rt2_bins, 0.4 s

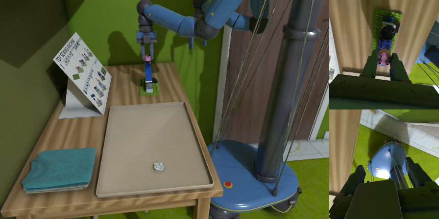R 326 -266 158, 0 1 -100, -63 -78 0, 94. L 545 8 169, 0 0 -100, -95 -31 0, 30. Base. Camera 194 1153 574, 20 -84 -51, -98 -22 -2

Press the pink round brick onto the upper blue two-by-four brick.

0 128 128 128 128 128 128 0 129 128 118 128 128 128 253 128 128 128
